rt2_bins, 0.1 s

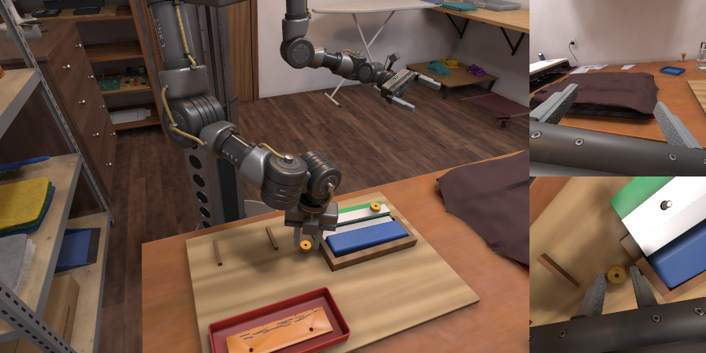R 423 -280 795, 0 0 -100, 91 41 -1, 36. L 529 294 969, 93 -36 -7, -36 -86 -37, 110. Base. Camera 580 -706 1364, -42 65 -64, 84 54 0

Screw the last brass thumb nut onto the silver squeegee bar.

0 128 128 125 128 128 128 172 128 128 128 128 128 128 0 128 128 128
